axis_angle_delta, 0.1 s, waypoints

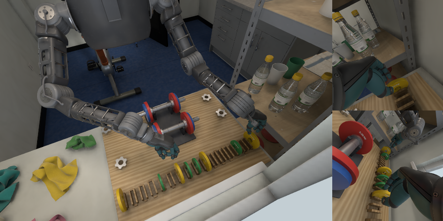R 606 46 133, 39 -1 -92, 24 97 9, 23, tips 15 28 124, 23 66 125, 6 66 125, -10 40 67. L 627 459 131, 17 0 -99, 7 -100 1, 23, tips 15 -27 124, 23 -66 125, 6 -66 125, -10 -41 66. Base. Camera 888 -11 788, -62 16 -77, 32 94 -7

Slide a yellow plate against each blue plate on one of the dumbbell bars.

right position: 2.9 1.6 -0.3; rotation: -0.28 -0.34 0.90 16.7; gripper: 2.3; thumb: 0.0 0.0 0.0; index: 0.0 0.0 0.0; middle: 0.0 0.0 0.0; ring: 0.0 0.0 0.0
left position: 0.8 0.8 -0.1; rotation: 0.96 0.00 0.27 0.3; gripper: 2.3; thumb: 0.0 0.0 0.0; index: 0.0 0.0 0.0; middle: 0.0 0.0 -0.1; ring: 0.0 0.0 0.0
base: -0.1 0.0 0.0
